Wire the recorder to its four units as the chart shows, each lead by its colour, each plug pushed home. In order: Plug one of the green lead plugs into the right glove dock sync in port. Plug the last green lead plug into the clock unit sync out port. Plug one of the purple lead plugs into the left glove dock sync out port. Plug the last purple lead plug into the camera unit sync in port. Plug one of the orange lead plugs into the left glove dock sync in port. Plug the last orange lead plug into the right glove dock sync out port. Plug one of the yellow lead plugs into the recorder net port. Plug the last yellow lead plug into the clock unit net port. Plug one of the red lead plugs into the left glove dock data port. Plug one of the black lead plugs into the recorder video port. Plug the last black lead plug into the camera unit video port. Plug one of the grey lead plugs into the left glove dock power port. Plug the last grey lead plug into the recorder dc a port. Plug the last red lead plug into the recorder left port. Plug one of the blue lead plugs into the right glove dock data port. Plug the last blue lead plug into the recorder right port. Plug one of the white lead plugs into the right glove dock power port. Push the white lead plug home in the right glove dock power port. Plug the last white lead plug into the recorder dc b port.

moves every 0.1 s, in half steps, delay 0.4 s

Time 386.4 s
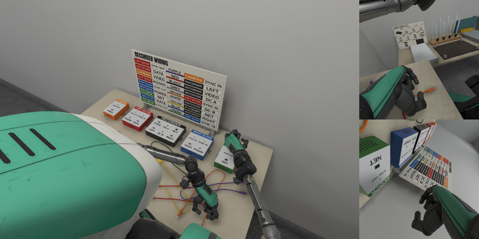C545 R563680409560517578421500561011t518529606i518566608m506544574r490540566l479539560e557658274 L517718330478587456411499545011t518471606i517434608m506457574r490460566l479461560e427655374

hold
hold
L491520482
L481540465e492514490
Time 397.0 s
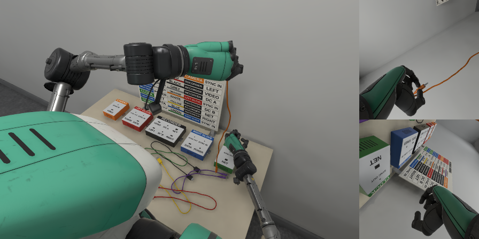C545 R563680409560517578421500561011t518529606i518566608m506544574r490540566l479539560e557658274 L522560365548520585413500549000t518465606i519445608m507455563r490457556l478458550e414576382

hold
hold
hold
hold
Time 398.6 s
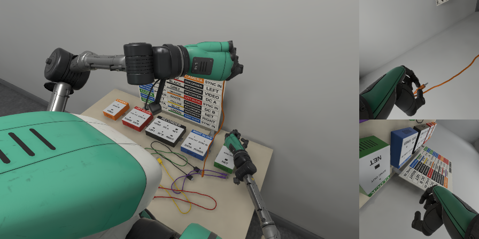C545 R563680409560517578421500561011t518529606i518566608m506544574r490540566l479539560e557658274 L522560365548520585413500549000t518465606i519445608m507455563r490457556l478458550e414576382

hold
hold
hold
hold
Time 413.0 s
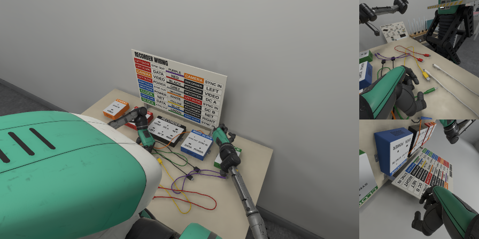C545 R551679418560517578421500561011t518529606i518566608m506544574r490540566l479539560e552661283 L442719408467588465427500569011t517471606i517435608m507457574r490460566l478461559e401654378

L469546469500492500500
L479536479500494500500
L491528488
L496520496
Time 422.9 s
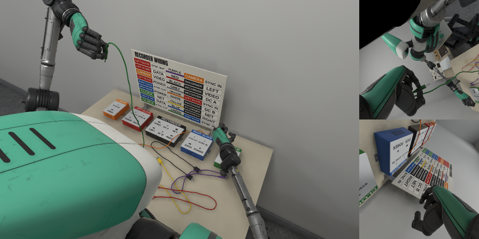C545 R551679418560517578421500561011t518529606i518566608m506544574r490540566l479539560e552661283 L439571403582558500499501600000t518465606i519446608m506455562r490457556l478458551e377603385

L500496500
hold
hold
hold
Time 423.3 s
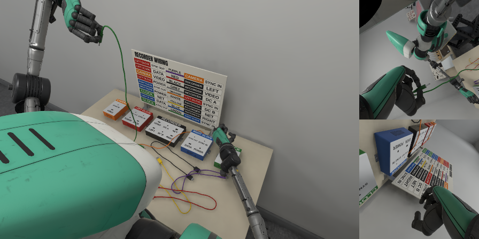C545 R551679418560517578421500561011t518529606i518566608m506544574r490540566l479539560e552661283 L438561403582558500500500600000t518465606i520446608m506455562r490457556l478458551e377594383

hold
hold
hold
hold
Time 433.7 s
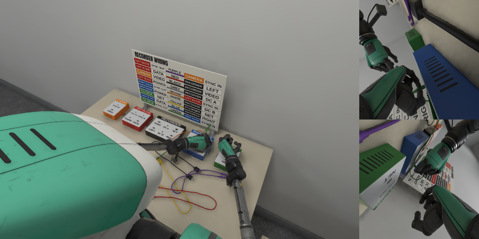C545 R558691414561508579421500561011t518529606i518566608m506544574r490540566l479539560e542671278 L527707432548521585413502549000t519465606i519446608m506455562r490457556l478458551e412659374

hold
hold
hold
L500512500502502502500
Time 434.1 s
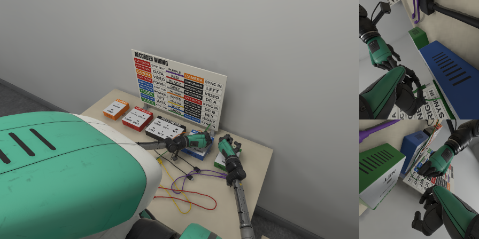C545 R558691414561508579421500561011t518529606i518566608m506544574r490540566l479539560e542671278 L527704432548521585413502549000t519465606i520446608m506455562r490457556l478458551e411660373

L500524500504502504500
L500524498
L500516498
L500512498
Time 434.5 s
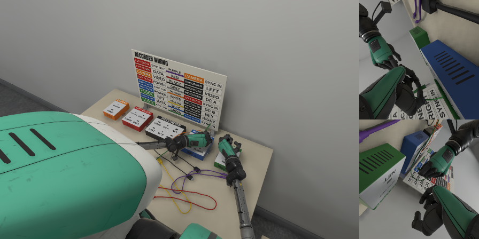C545 R558691414561508579421500561011t518529606i518566608m506544574r490540566l479539560e542671278 L527704432548521585413502549000t519465606i520446608m506455562r490457556l478458551e411660373

L500510500
hold
hold
Lt501494497
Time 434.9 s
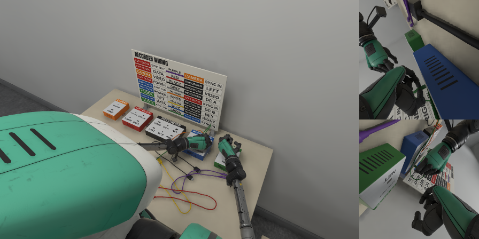C545 R558691414561508579421500561011t518529606i518566608m506544574r490540566l479539560e542671278 L527709431549521585413500550000t519465606i520446608m506455562r490457556l478458551e413659374

Lt501493497i501508495
L498502500t501490495i501510493m500500501
L498504500t502485492i503514490r500500501
L496506500t502483489i502517487
L496510502
L498512500t504482489i504518487r500500499
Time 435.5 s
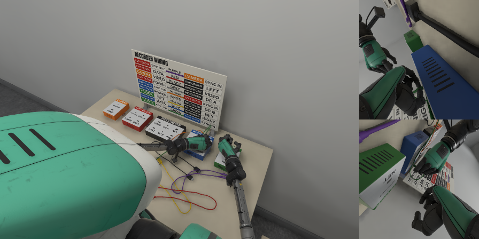C545 R558691413561508579421500561011t518529606i518566608m506544574r490540566l479539560e542671278 L527709431549521585413500550000t519465606i520446608m506455562r490457556l478458551e413659374

L500516500t504482490
L500516500
L500520500
L498522500
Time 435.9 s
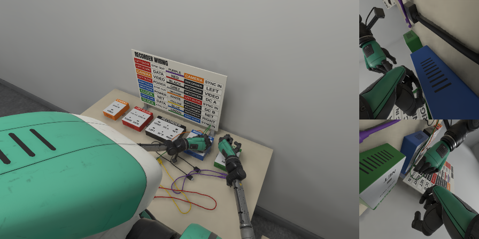C545 R558691413561508579421500561011t518529606i518566608m506544574r490540566l479539560e542671278 L526710431549521585413500550000t518464606i519445608m506455563r490457557l478458551e413659374

hold
hold
hold
hold
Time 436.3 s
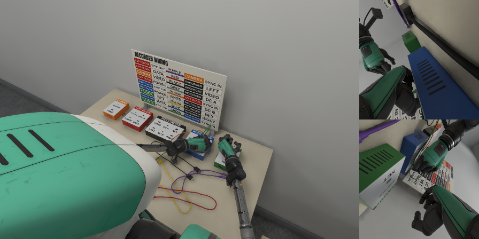C545 R558690413561507579421500561011t518529606i518566608m506544574r490540566l479539560e542671278 L526712431549520585413500550000t517464606i519445609m506455563r490457556l478458551e415659374

L498514500e501514486
Le499524478
hold
L498514500500498502500e501524478
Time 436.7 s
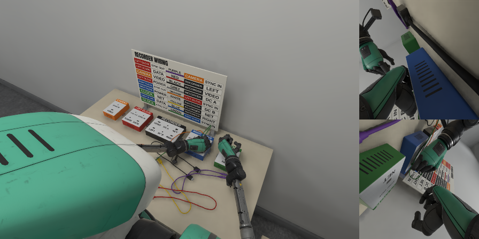C545 R558690413561507579421500561011t518529606i518566608m506544574r490540566l479539560e542671278 L526713431549520585413500550000t517464606i519445609m506455563r490457556l478458551e416659374

Le501526474
Le503524476
L496514502e503516480
Le503516480
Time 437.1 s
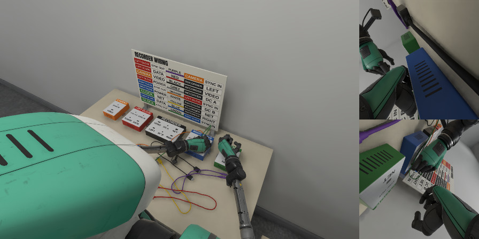C545 R558690413561507579421500561011t518529606i518566608m506544574r490540566l479539560e542671278 L527713431549520585413500550000t517464606i519445609m506455563r490457556l478458551e415662372

hold
R508486498498500502500 L496510502t502491495i502510494e503512486
R520460493492500506500 L496504502t500500499i500501500e498508492
R528442489490500508500 L498500502t500501500i500499500
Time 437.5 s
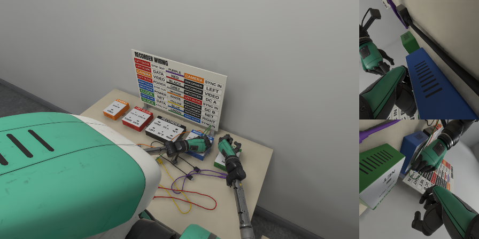C545 R558690413561507579421500561011t518529606i518566608m506544574r490540566l479539560e542671278 L527713431549520585413500550000t517464606i519445609m506455563r490457556l478458551e415666368

R527448487488500509500 Lt500502500i500498500
R517464489 L494488494500498500500t500503501i500498500
R508482494496500504500 L485472477498496500500t500504501i499497500
L482444461494486502500t500507500i499491499m500501504r500500503l501502502
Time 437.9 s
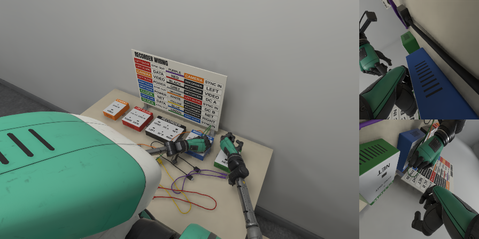C545 R562684412561512578421500561011t518529606i518566608m506544574r490540566l479539560e552664276 L527713431549521585413500550000t517465606i518445609m506455563r490457556l478458551e415668365

L484412457490472504500t500504500i499492499m500500506r500501504l500501503
L480402461480464509500i499495499m500500506r500502507l501502506
L474414465465464513500i500499500m500500506l500501504
L474434465453472514500m500501505r500500504e515504487
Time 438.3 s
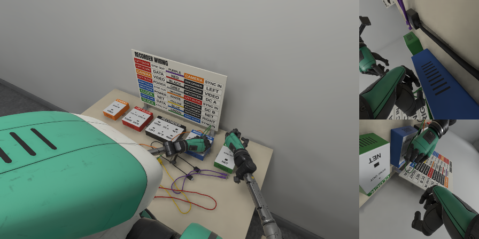C545 R564679411560517578421500561011t518529606i518566608m506544574r490540566l479539560e558657275 L525709428547522586412500548004t517468607i518442609m506455563r490457556l478458551e412669364

L478450463447478512500m500501504r500500502l500500502e507486526
L478460463443484512500m500500502r500500502e510482536
L480468459442486509500m500500501e514478541
L482466459440486509500r500500502l500500501e520476537
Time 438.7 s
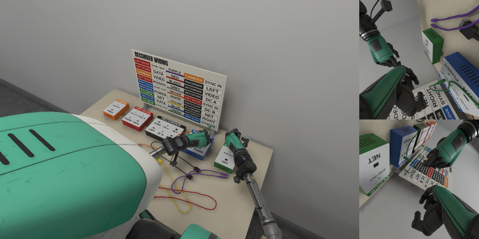C545 R564679410560517578421499561011t518529606i518566608m506544574r490540566l479539560e558657275 L519691419523545586403500526011t517471607i518435608m506456572r490459563l478460557e411679348

L482466459440486507500e520472541
L485472467452490506500e512474537
Ll501501501e505484524
L498496496492498502500r500501500
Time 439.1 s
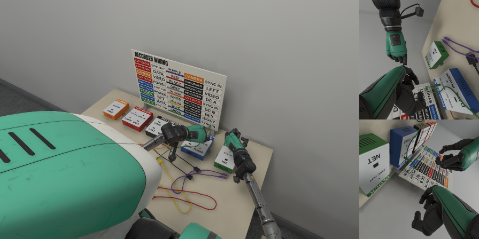C545 R564679411560517578421500561011t518529606i518566608m506544574r490540566l479539560e558657275 L514686412512572568401500516010t517471607i518435608m506456574r490459565l478460558e412676354

hold
hold
B500503500
B501513500
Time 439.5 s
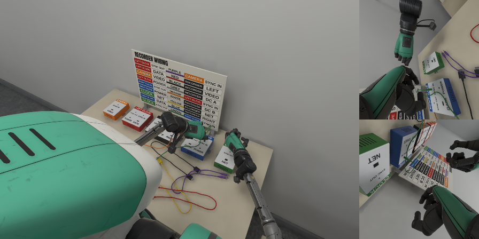C545 R564679410560517578421500561011t518529606i518566608m506544574r490540566l479539560e558657275 L511682407505588547401500510010t517471607i518435608m506456574r490459566l479461559e415671360

B501528501
B501541501
R488498507498500498500 B501550502
B502554502
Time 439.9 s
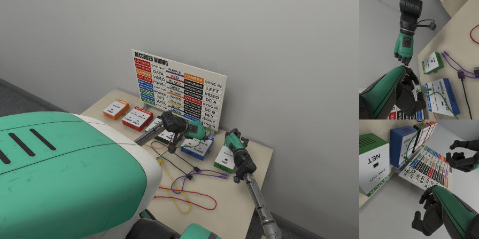C545 R564679411560517578421499561011t518529606i518566608m506544574r490540566l479539560e558657276 L511682407505588547401500510010t517471607i518435608m506456574r490460566l479461560e414671361

B501553502
B501547501
B501537501
L504498496 B501524501
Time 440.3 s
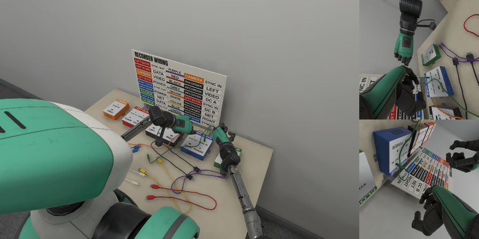C545 R545679422560517578421500561011t518529606i518566608m506544574r490540566l479539560e541656287 L493682418505588547400500510010t517471607i518435608m506456574r490460566l479461560e397671372

hold
hold
hold
hold
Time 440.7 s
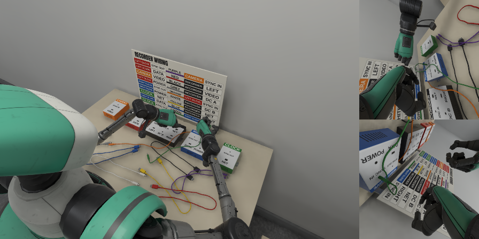C545 R531679431560517578420501561011t518529606i518566608m506544574r490540566l479539560e528656296 L479682427505588547400500509010t517471607i518435608m506456574r490460566l479461560e383671379

hold
R470502497487520511500 L453500518
R450504488475540523500 L413500532
R437506481469550531500 L390500541
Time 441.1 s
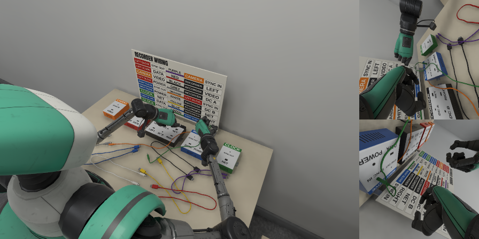C545 R532679430560517578420500561011t518529606i518566608m506544574r490540566l479539560e527656296 L480682426504588547400500510010t517471607i518435608m506456574r490460566l479461560e383671380

R435506479469552533500 L390500541
R435508479472552537500 L390500543
R437508479476552539500 L394500541
R439508481480552541500 L404500538e432490487
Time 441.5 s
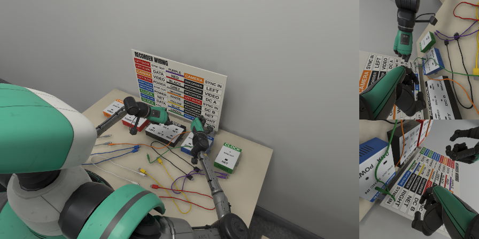C545 R524681428571535561436499576011t518529606i518566608m506544574r490540566l479539560e525657299 L465682432505588547400500509010t517471607i518435608m506456574r490460566l479461560e372672380

R437506481484552541500 L419500530500500500500e448492488
R439508479488554544500 L451500518
R439510479492554544500
R441510479496552544500
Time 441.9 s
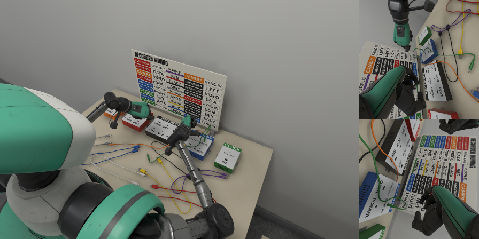C545 R512684423573563526467499594011t518529606i518566608m506544574r490540566l479539560e515663310 L444682440505588547400500509010t517471607i518435608m506456574r490460566l479461560e355670379

R441510479500552544500
R441510479504552544500e455510518
R439508479508552542500e467506513
R439510479512552541500e464514500
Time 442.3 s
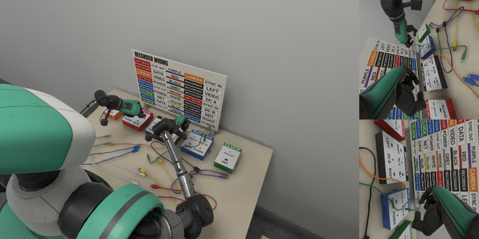C545 R498687418555584499503499600011t518529606i518566608m506544574r490540566l479539560e502668318 L438682443505588547400500510010t517471607i518435608m506456574r490460566l479461560e351669378

R439514479516552541500
R439514479520552539500
R441514477524552537500
R441518477527552533500
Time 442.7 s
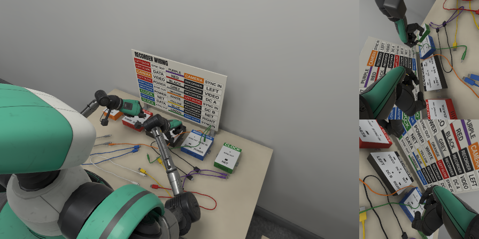C545 R487689414528595490535500594011t518529606i518566608m506544574r490540566l479539560e496669321 L438682443505588547400500509010t517471607i518435608m506456574r490460566l479461560e351669378

R439522477529552531500e460526460
R437528477533552527500e472522457
R439538477535550526500e466524450
R441562479535548522500e468522449
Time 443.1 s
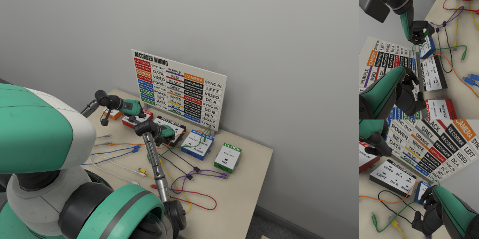C545 R471693410496600504570500572011t518529606i518566608m506544574r490540566l479539560e482677315 L438682443505588547400500509010t517471607i518435608m506456574r490460566l479461560e351669378

R445584482533544517500e476516453
R461598486526534511500e484510463
R474596489518522507500e485508473
R488562495 L500500500
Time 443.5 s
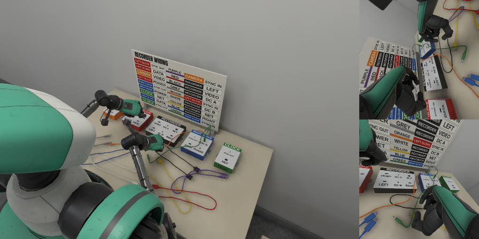C545 R458701407485594531590500543011t518529606i518566608m506544574r490540566l479539560e475682305 L438682443505588547400500509010t517471607i518435608m506456574r490460566l479461560e352669378

R496524498
hold
hold
R497516518488496497500e508490536
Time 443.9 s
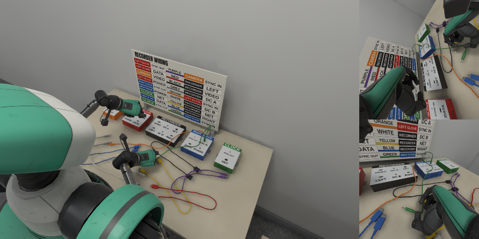C545 R452718405487588546596499527011t518529606i518566608m506544574r490540566l479539560e472683300 L438682443505588547400500509010t517471607i518435608m506456574r490460566l479461560e351669378

R496534536480492493500e517478569
R496538538480492493500e519474571
R499532524486494495500e516480551
R500522510492498498500e513488529
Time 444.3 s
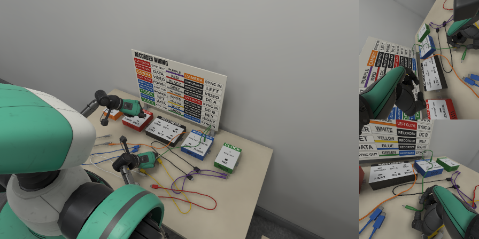C545 R452719406487588546596500527011t518529606i518566608m506544574r490540566l479539560e472683299 L438682443505588547400500509010t517471607i518435608m506456574r490460566l479461560e351669378

R500516502e509492514
Re506496506
hold
hold
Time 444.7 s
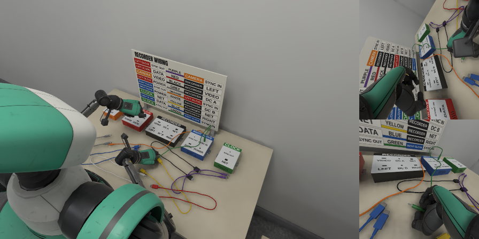C545 R452727412490593534595499531011t518529606i518566608m506544574r490540566l479539560e476679313 L438682443505588547400500509010t517471607i518435608m506456574r490460566l479461560e351669378

hold
Rt500502500i500497500
Rt500505500i501495500
hold
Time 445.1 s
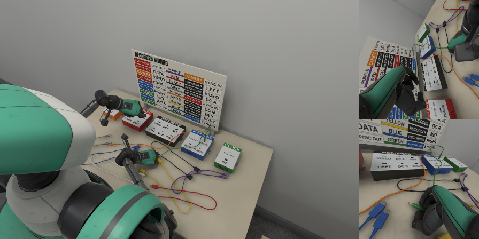C545 R452728412489593534595499531011t518529606i518566608m506544574r490540566l479539560e476678314 L438682443505588547400500509010t517471607i518435608m506456574r490460566l479461560e351669378

Ri501495500
Ri500495500
Ri500495500
Rt499502500i500495500
Rt499503500i500495500
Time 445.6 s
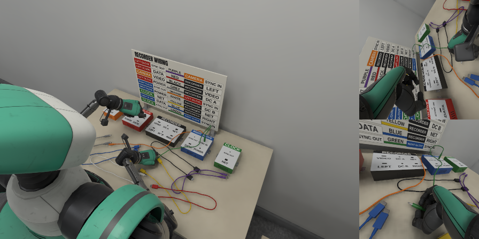C545 R452728412489593534595499531005t518533606i518561608m506544574r490540566l479539560e476678314 L438682443505588547400500509010t517471607i518435608m506456574r490460566l479461560e351669378

Rt500499500i500499500
R500498500t500502499i500497499m500500499r500500499l500500499
R500494500t501506497i501494497m500500497r500500497l500500497e512496505
R500486500t501508497i502493496l501500497e518494509
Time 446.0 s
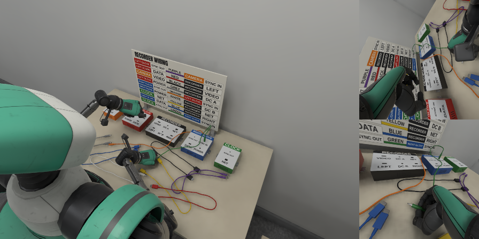C545 R452728412490593534595499531001t518534606i519556608m506544574r490540566l479539560e476678314 L438682443505588547400500509010t517471607i518435608m506456574r490460566l479461560e351669378

R500480500t500505498i501495497m500500497r500500497e518492509
R500476500t500503499i500497499m500500497r500500497l501501497e512494507
R500478500m500500497r500500497
R500476500m500500497r500500497
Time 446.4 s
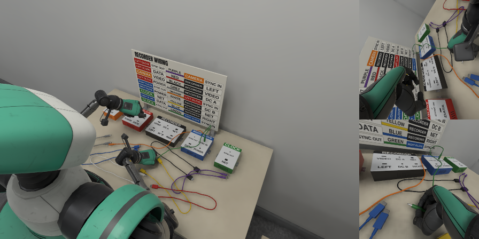C545 R452728412490593534595499531000t518535606i519555608m506544572r490540564l479539558e477678314 L438682443505588547400500509010t517471607i518435608m506456574r490460566l479461560e351669378

R500476500m500500497r500501498l500501498
R500484500
hold
Rr499501499
